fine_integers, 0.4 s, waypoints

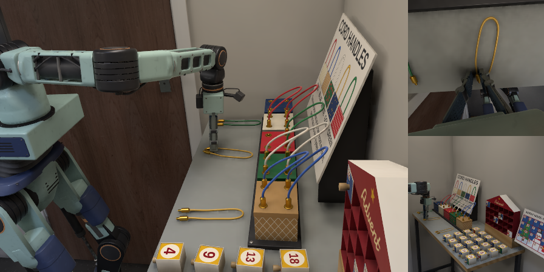R 500 204 23, -8 -1 -100, 21 -98 0, 20. Base. Camera 725 -816 584, -22 86 -45, 98 19 -11
49986,20425,2309,31184,3249,-1235,2027,0,0,0

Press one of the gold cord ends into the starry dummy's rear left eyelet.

49789,20396,2309,31183,3234,-1245,2025,-1,15,0
